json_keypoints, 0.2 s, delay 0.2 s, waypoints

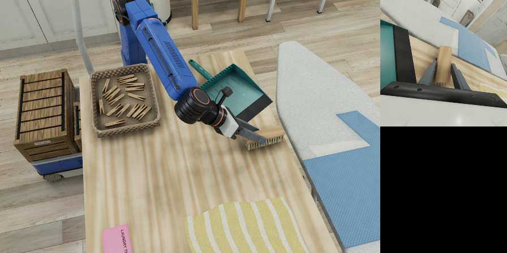R 646 -767 43, 78 -18 -60, 6 -93 36, 47. Camera 302 -1303 960, 11 56 -82, 97 -22 -1
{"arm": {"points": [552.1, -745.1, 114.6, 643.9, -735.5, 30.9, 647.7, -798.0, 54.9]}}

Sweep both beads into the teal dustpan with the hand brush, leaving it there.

{"arm": {"points": [539.4, -732.2, 114.9, 625.4, -699.5, 33.0, 644.6, -747.4, 52.8]}}
